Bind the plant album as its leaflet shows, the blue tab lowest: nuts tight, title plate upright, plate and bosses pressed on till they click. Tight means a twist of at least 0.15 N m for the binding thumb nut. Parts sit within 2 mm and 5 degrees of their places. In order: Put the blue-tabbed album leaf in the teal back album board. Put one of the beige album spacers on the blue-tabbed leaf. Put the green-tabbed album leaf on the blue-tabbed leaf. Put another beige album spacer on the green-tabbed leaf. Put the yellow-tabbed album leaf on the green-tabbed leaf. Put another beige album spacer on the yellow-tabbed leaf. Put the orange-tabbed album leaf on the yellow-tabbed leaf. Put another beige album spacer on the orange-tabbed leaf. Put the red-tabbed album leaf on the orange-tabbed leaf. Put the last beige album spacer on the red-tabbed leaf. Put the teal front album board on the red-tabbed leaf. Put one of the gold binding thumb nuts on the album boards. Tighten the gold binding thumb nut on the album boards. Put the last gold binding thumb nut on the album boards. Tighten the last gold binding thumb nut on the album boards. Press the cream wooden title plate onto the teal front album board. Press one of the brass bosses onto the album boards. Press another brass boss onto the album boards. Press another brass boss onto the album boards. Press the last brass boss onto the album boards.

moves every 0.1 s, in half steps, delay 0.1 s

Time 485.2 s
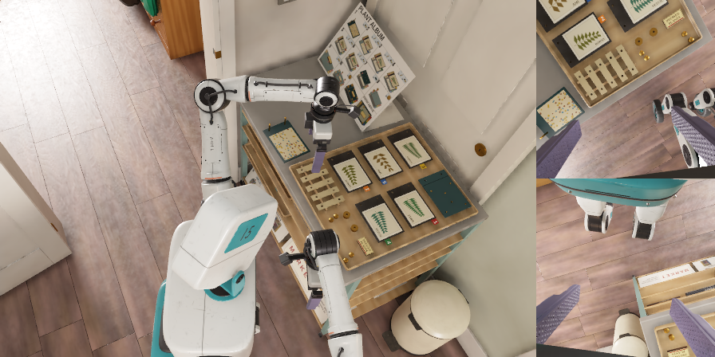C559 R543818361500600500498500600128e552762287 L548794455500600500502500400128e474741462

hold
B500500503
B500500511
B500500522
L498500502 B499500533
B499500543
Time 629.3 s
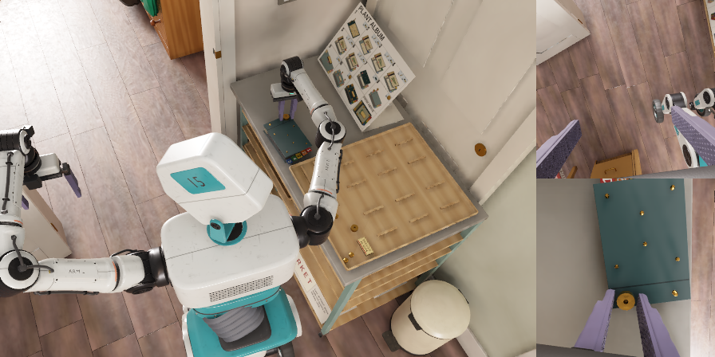C559 R533859539500600500403500476032e562794470 L364795409500600500595500530128e378741337

R500500500
hold
hold
hold
R500500500498546500500
R500500500498594500500
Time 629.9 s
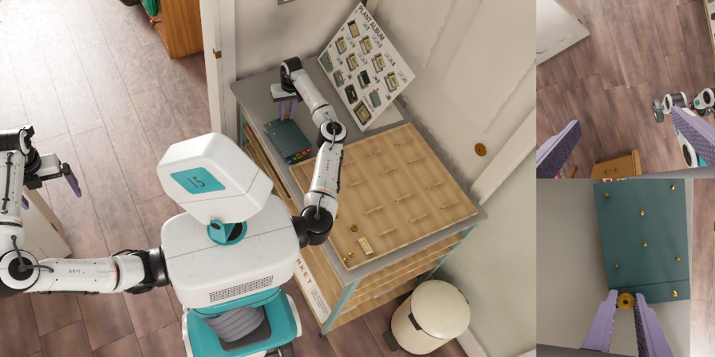C559 R533859539500600500401500489024e561794470 L364795409500600500595500530128e378741337

R500500500500608500500
R500500500500608500500
R500500500500610500500
R500500500500610500500
R500500500500610500500
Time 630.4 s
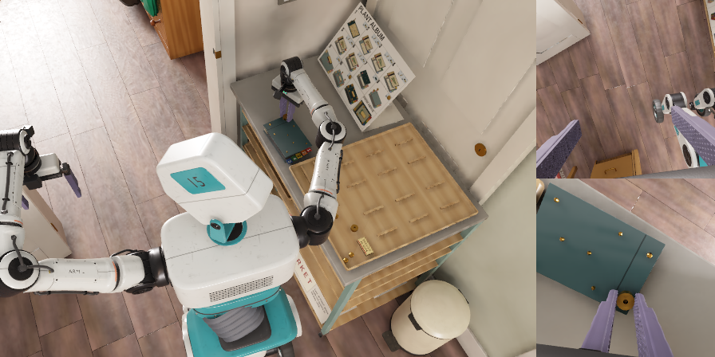C559 R533859539500600500441500580024e561794470 L364795409500600500595500530128e378741337

R500500500500610500500
R500500500500610500500
R500500500500610500500
R500500500500610500500
R500500500500610500500e498492498
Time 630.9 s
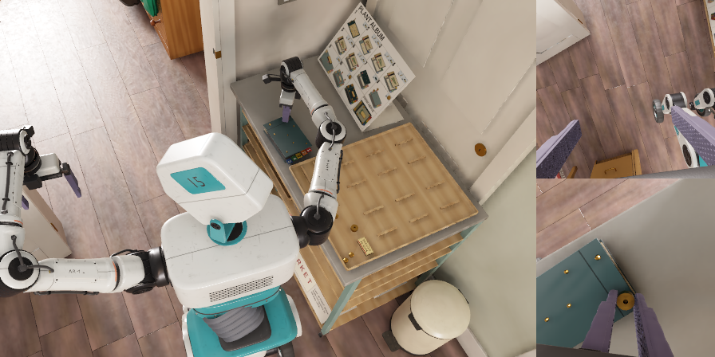C559 R533859539500600500540500592024e561794470 L364795409500600500595500530128e378741337

R500500500500608500500
R500500500500608500500
R500500500500610500500
R500500500500610500500
R500500500500610500500
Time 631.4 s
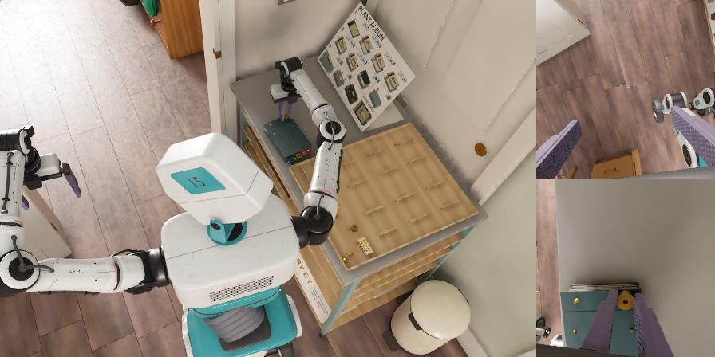C559 R533859539500600500599500512024e561793470 L364795409500600500595500530128e378741337

R500500500500610500500
R500500500500610500500
R500500500500610500500
R500500500500610500500
R500500500500610500500
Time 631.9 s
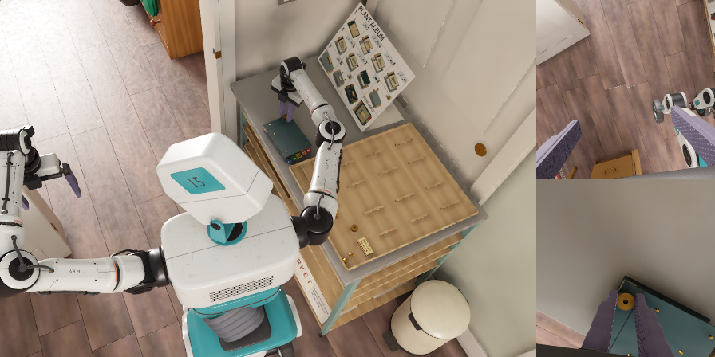C559 R533859539500600500560500420024e561793470 L364795409500600500595500530128e378741337

R500500500500610500500
R500500500500608500500
R500500500500608500500
R500500500500610500500
R500500500500610500500
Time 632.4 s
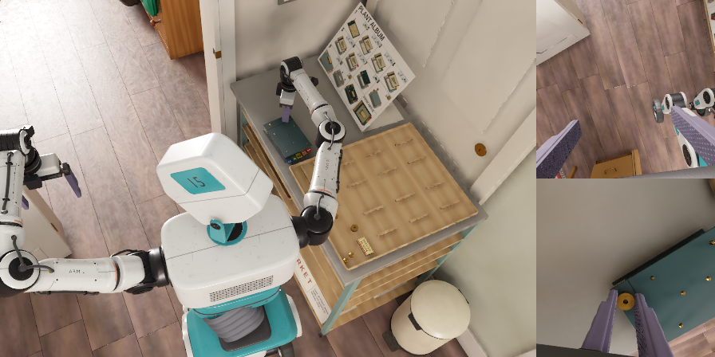C559 R533859539500600500461500408024e561794470 L364795409500600500595500530128e378741337

R500500500500602500510
R500500500500564500508
R500500500500522500500
hold
hold
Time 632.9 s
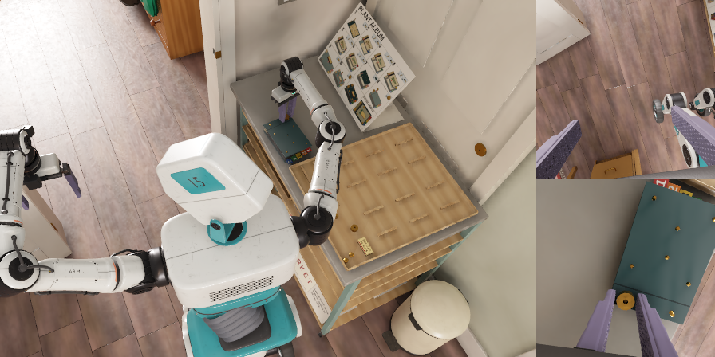C559 R533859539500600500422500437032e561794470 L364795409500600500595500530128e378741337

hold
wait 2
R500500500500456500500
R500500500500410500500
R500500500500396500500
R500500500500394500500
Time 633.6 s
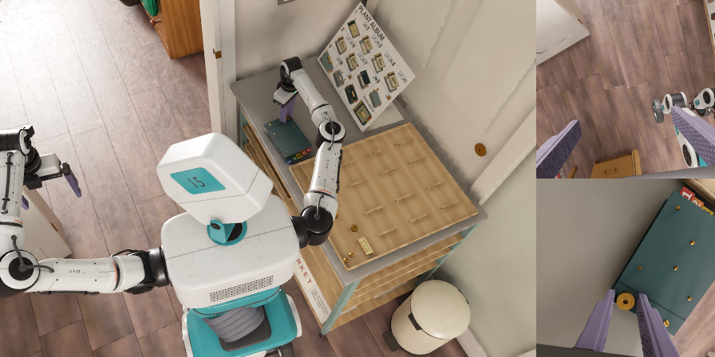C559 R533859539500600500456500410032e561794470 L364795409500600500595500530128e378741337

R500500500500394500500
R500500500500394500500
R500500500502394500500
R500500500502394500500
R500500500500394500500
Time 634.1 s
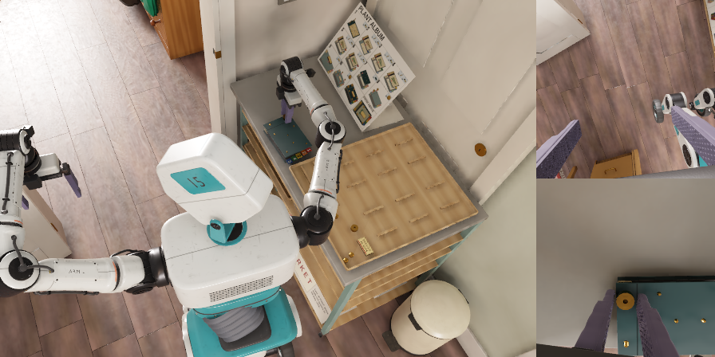C559 R533859539500600500552500415032e562794470 L364795409500600500595500530128e378741337

R500500500498394500500
R500500500500396500500
R500500500500396500500
R500500500500394500500
R498500500500394500500
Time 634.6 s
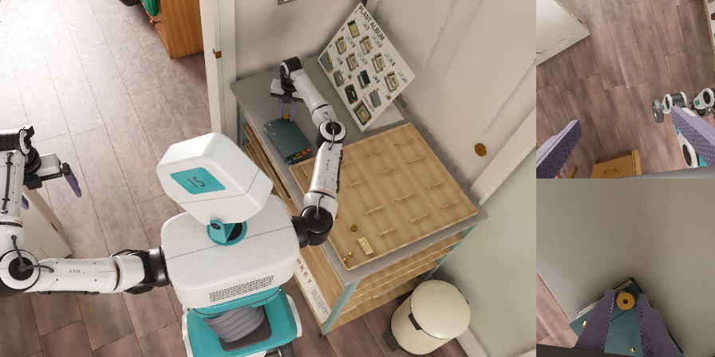C559 R533859539500600500600500498032e561794470 L364795409500600500595500530128e378741337

R500500500500394500500
R500500500500394500500
R500500500500394500500
R500500500500394500500
R500500500500394500500
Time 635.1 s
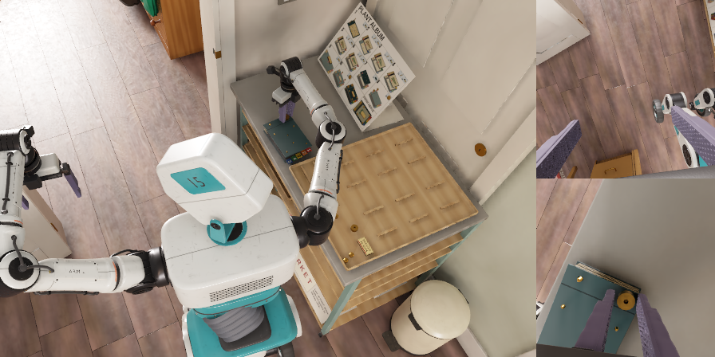C559 R533859539500600500554500584032e561794470 L364795409500600500595500530128e378741337

R500500500500394500500
R500500500498394500500
R500500500498396500500
R500500500500396500500
R500500500500402500500
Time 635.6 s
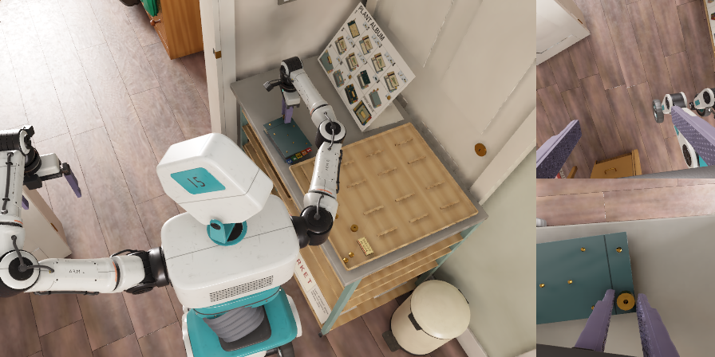C559 R533859539500600500458500591032e561794470 L364795409500600500595500530128e378741337

R500500500500438500500
R500500500500478500500
hold
R500500500500500500481
hold
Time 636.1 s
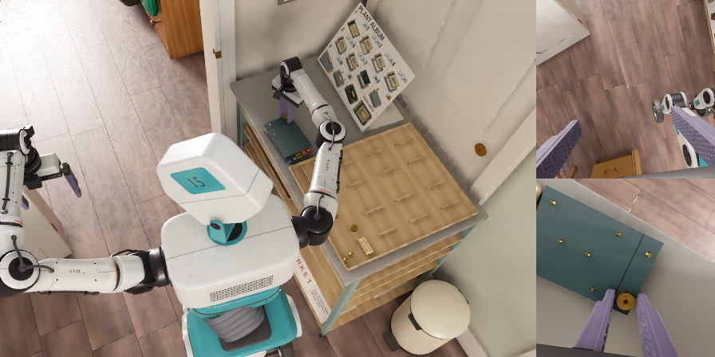C559 R533859539500600500427500569032e561794470 L364795409500600500595500530128e378741337

hold
hold
hold
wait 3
R500502500500546500500
R500502500500592500500
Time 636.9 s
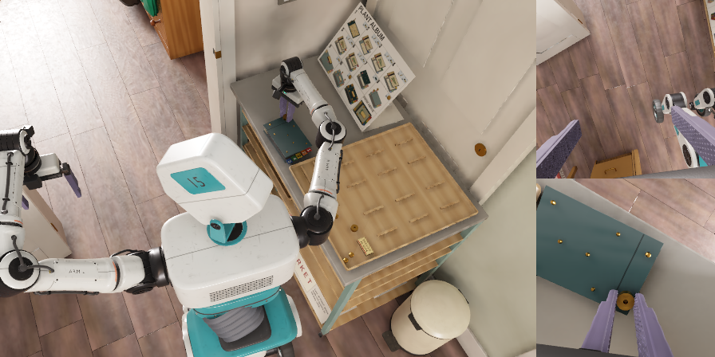C559 R533859539500600500431500572023e561794470 L364795409500600500595500530128e378741337

R500502500500606500500
R500504500500606500500
R500504500500608500500
R500504500500608500500
R500506500500608500500e502496500 Le500500502
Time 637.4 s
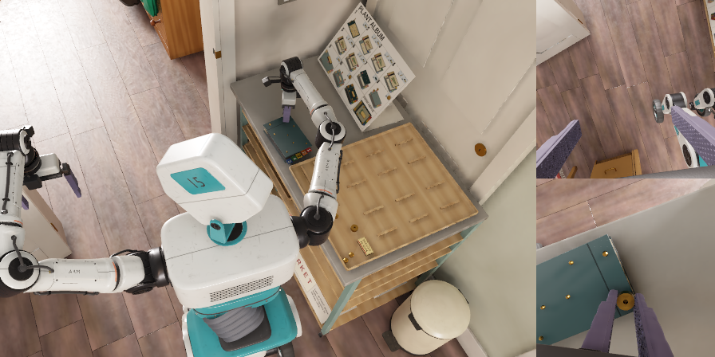C559 R533859539500600500524500597023e561794470 L364795409500600500595500530128e378741337

R500506500500608500500
R500508500500606500500
R500508500500606500500
R500508500500608500500
R500510500500608500500
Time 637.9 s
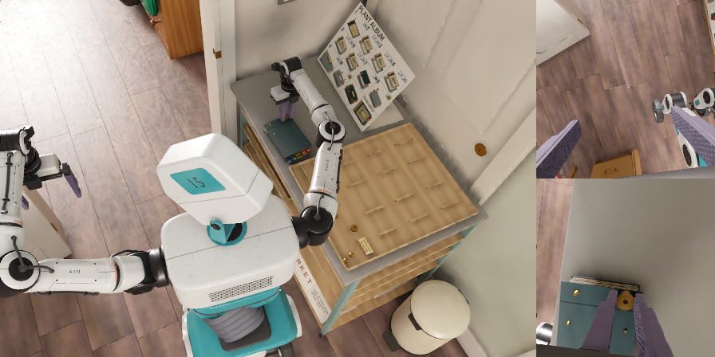C559 R533859540500600500595500530023e561793470 L364795409500600500595500530128e378741337

R500510500500608500500
R500510500500606500500
R500510500500600500500
R500510500500594500500
R500510500500584500500
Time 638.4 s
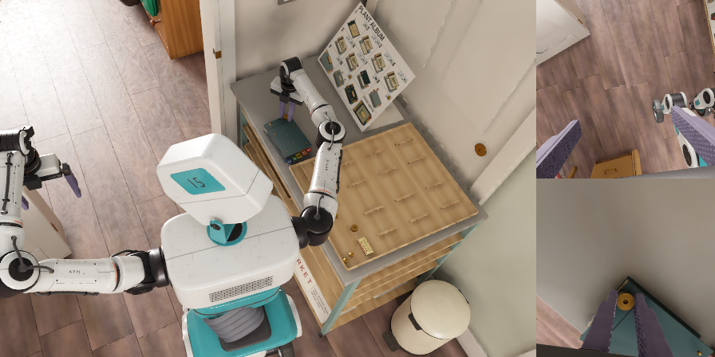C559 R533859540500600500578500437023e561794470 L364795409500600500595500530128e378741337

R500510500500574500500
R500510500500562502500
R500510500500548502500
R500510500498528500500
hold
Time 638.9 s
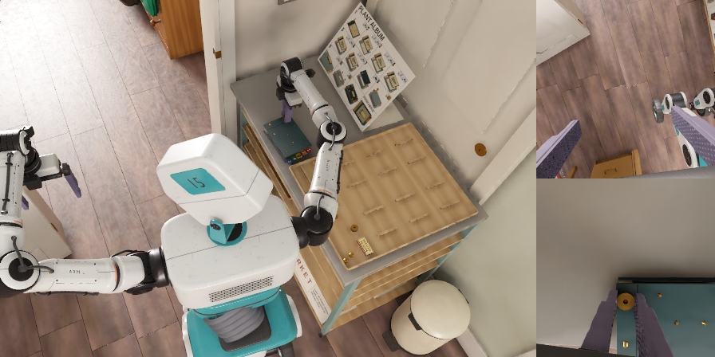C559 R533859539500600501530501405024e561794470 L364795409500600500595500530128e378741337

hold
R500508500500530500500
R500508500500554500500
R500508500500538500500
R502508500500514500500
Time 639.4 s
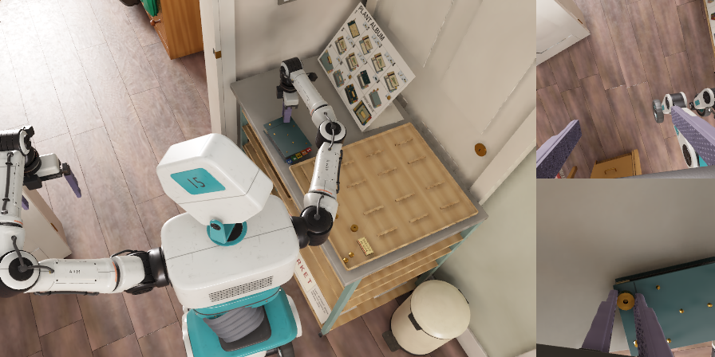C559 R533859539500600500505500400023e561794470 L364795409500600500595500530128e378741337

hold
R502506500
R502506500498506500500
R502506500498544500500
R502506500500580498500
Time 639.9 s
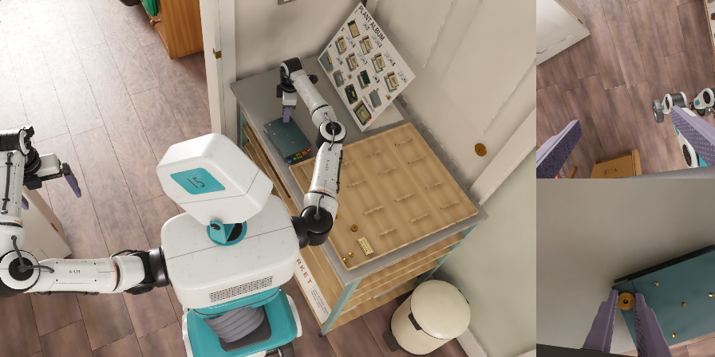C559 R533859539499600500496500400022e561794470 L364795409500600500595500530128e378741337

R502506500500560498500
R502506500500524500500
hold
hold
R502502500
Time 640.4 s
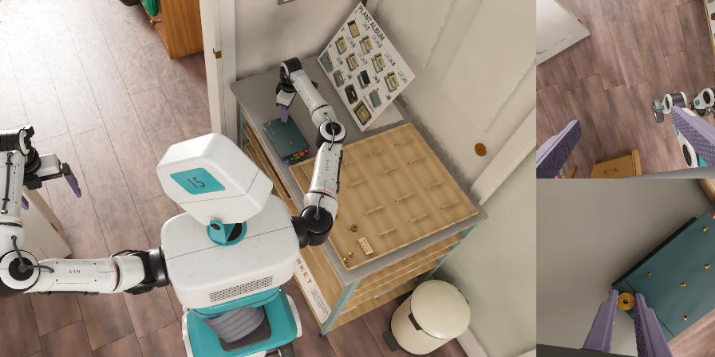C559 R533860539500600500462500408022e561794470 L364795409500600500595500530128e378741337

R502498500500500500512
R502496500
hold
hold
hold
hold
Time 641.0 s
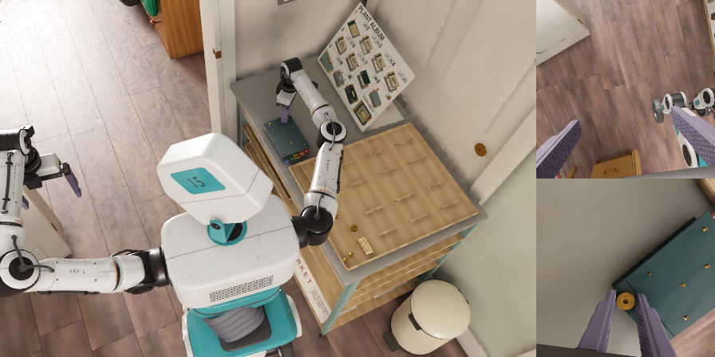C559 R533859539500600501461501408034e562794470 L364794409500600500595500530128e378741337

hold
hold
R500478498
R505460493
R521464468
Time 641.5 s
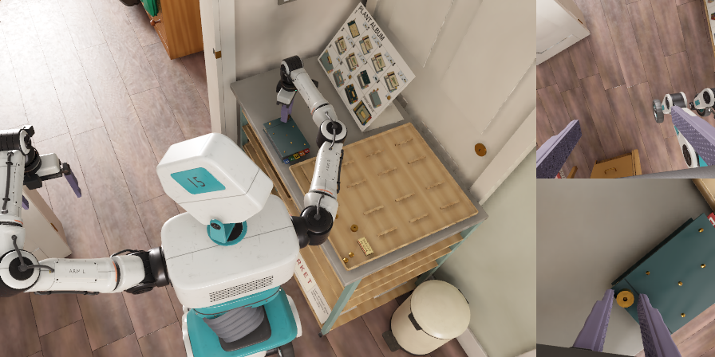C559 R533854539500600501462501408034e563792469 L364795409500600500595500530128e378741337

R541482439
R555492423e609494457
R559496412498500500500
R562500405
R564500405
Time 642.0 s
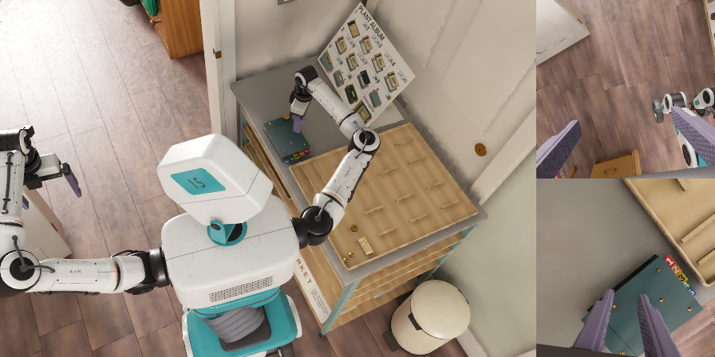C559 R547852518500600501462501408034e591791456 L364795409500600500595500530128e378742337

R564502405
R562500405
R562500405
R562502405
R562502405
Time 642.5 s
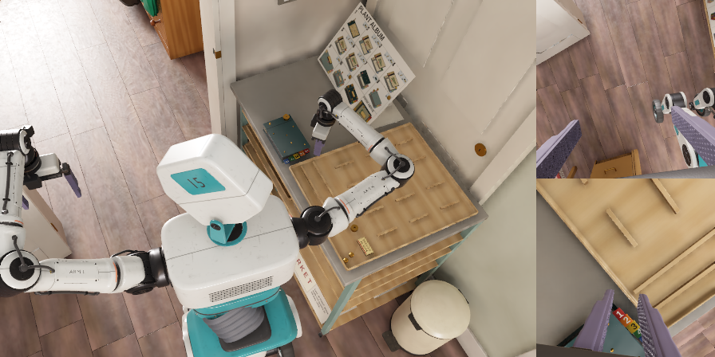C559 R565852493500600501462501408034e612794434 L364795409500600500595500530128e378742337

R564502405
R563502407
R559502410
R549502426
R535504448
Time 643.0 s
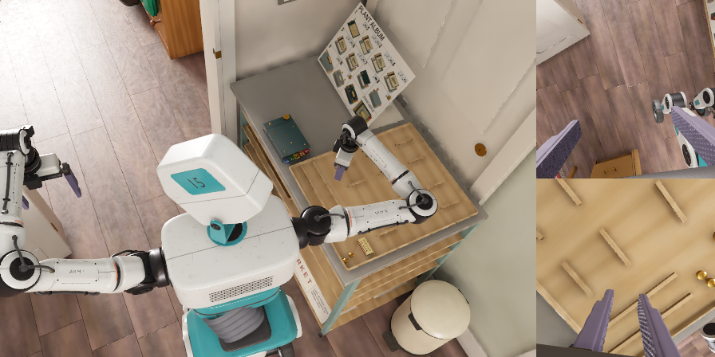C559 R581852469500600501462501408034e622796406 L364795409500600500595500530128e378742337

R520504473
hold
R502500498
hold
R500500500
B503500501
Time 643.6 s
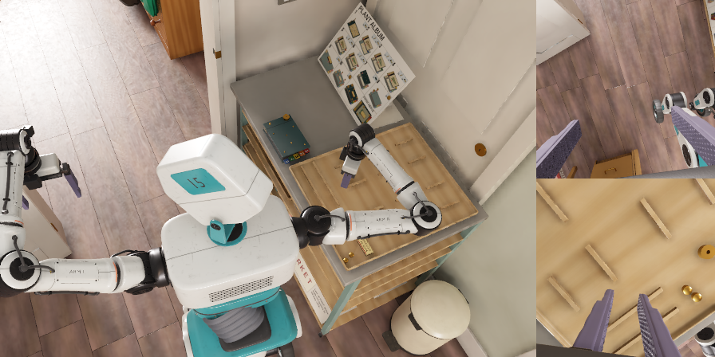C559 R584853465500600500462500408034e622796402 L364795409500600500595500530128e378742337

B510500503
B520500506
B529500510
B538500513
B546501515
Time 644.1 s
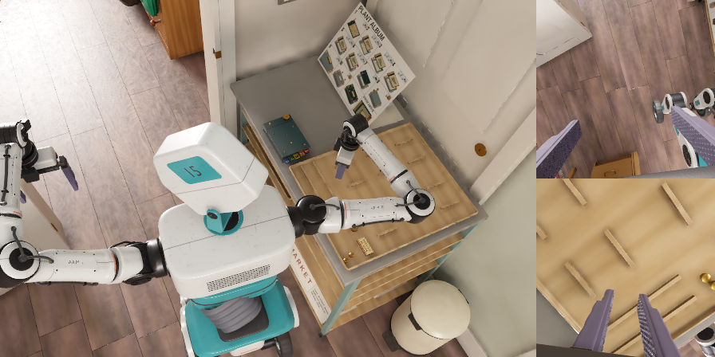C559 R577852479500600500464500407034e618796417 L359794417500600500595500533128e376742345

B553501517
B558501519
B562501521
B565501522
R498500500 B567502522
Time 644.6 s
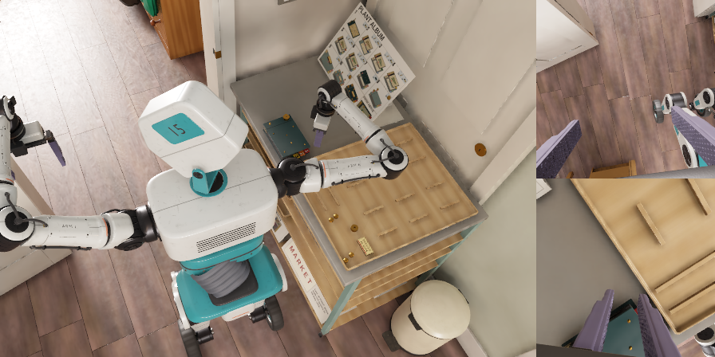C559 R557853516500600500471500404034e602796457 L345794438500600500592500540128e366742367

B568502522
B566501522
L500500498 B563501521
B559501520
B555501518
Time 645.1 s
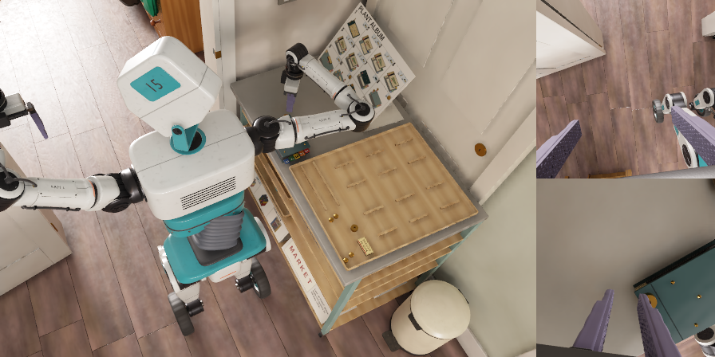C559 R532853555500600500479500402034e582796500 L327794459500600500588500547128e354742390

L500500500 B548501516
R502500500 B540501513
B532500510
B523500508
B513500505
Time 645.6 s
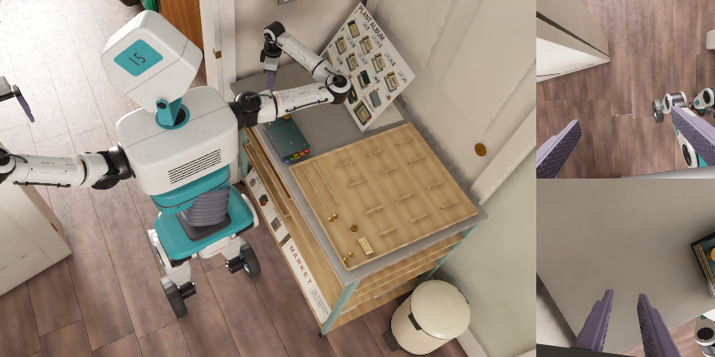C559 R516853577500600500484500401034e569796524 L316795471500600500586500551128e347742404

B504500500
B495500492
B488500482
B481500471
R502500498 L502500502 B475501460
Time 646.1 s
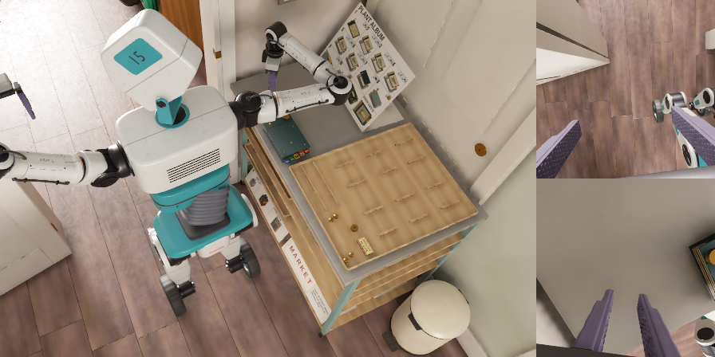C559 R524853570500600500479500402034e574796515 L318795474500600500588500547128e346742406

B469502450
B463502442
R502498498 B459502436
B456503430
L500500500 B453503426
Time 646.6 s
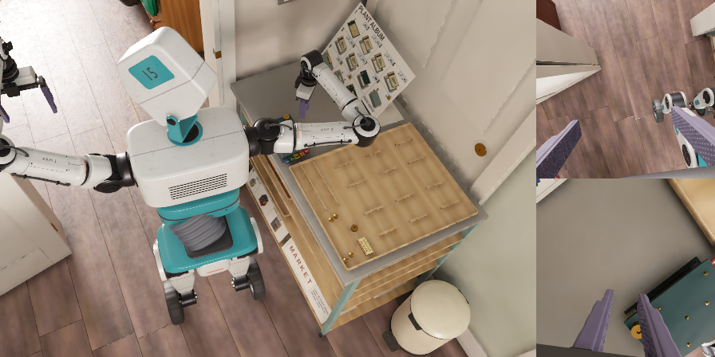C559 R556853531500600500458500409034e592796466 L335794485500600500597500526128e346741412

R500500500 B451503423
L500500500 B451504423
B452504424
B454503427
B457503432
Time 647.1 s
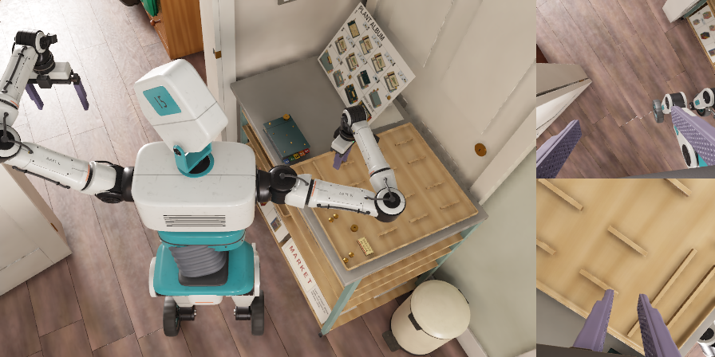C559 R583853472500600500433500426034e599796399 L358795492500600500600500497128e347741420

B461502438
B465502445
R498500502 L498500500 B471501453
B477501463
B484500474
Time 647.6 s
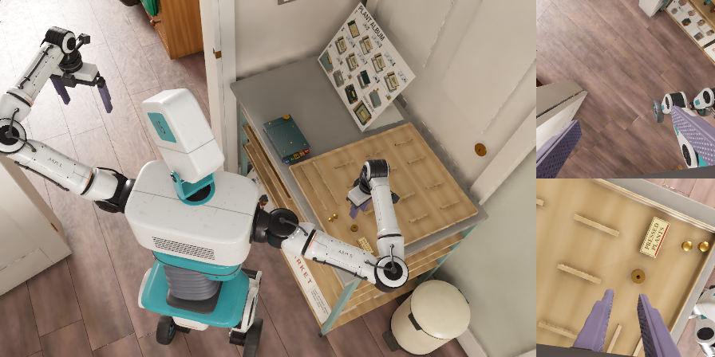C559 R591853429500600501420500440034e592796355 L374794493500600500597500477128e349741424

L498502502 B491500486
R501500504 L498502500
hold
hold
hold
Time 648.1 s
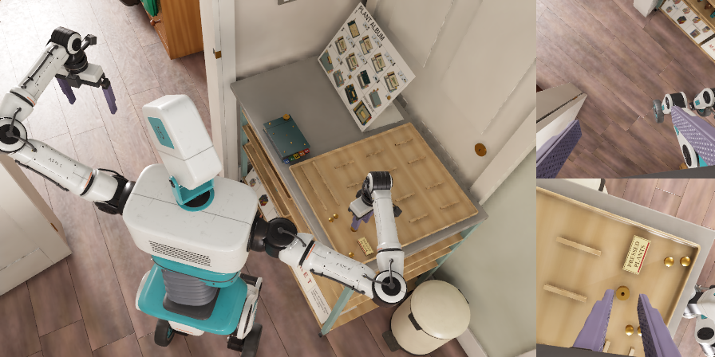C559 R591853424500600500418500442034e591796350 L376795493500600500597500475128e349742424

hold
hold
R499500504500488500497
R497502507500476500500
R496510511500462500500
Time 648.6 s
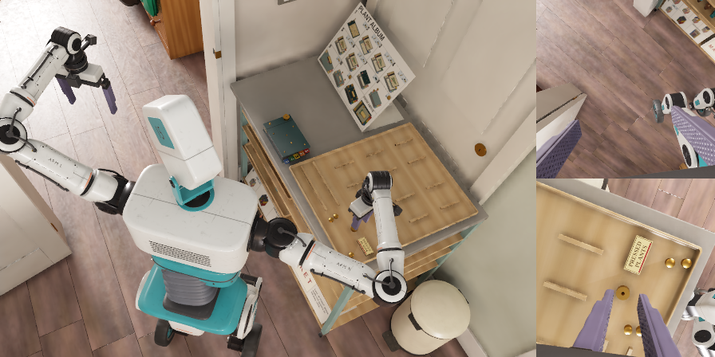C559 R591853425500600500424500435034e591796350 L376795493500600500597500475128e349742424

R496518515500454500500
R498524510500466500500
R499528504500484500500
R498518500
hold
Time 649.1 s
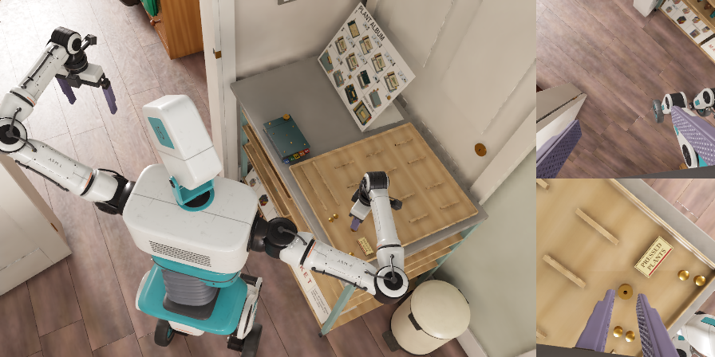C559 R590858427500600500442500418031e592795352 L376795493500600500597500475128e349742424

hold
hold
R500514500
R500530500
R500534500
R500532500
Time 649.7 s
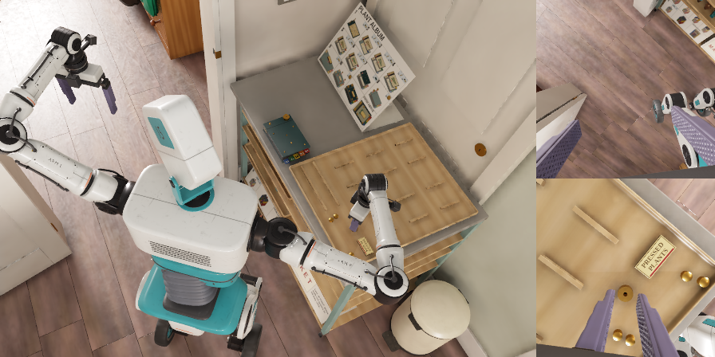C559 R590863427500600500442500418031e592795352 L376795493500600500597500475128e349742424

R500526500
R500518500502500500500
R500510500
hold
R500502500
